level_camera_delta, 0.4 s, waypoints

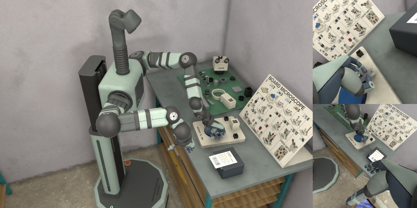R 60 955 849, -46 88 15, 83 35 44, 81, tips 13 -10 103, 18 89 104, 3 90 105, -11 90 102. L 290 1176 1112, 2 99 -17, -97 -2 -25, 6, tips 16 -26 90, 16 -50 91, 5 -38 53, -8 -36 47. Base. Camera 1209, -2 64 77, 100 4 0

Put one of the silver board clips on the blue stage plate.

R499500500t500500500i500500500m500500500r500500500 L500511500500500500494t500495498i500504498m500500501r500500500 B500500500
